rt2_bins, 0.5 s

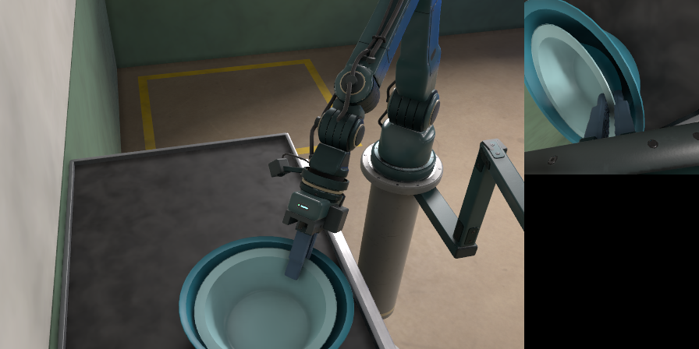R 339 344 1032, 37 38 -85, -58 -62 -53, 8. Camera 515 887 1679, -17 -76 -63, -98 22 0

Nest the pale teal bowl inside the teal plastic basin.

0 124 124 142 128 128 128 201
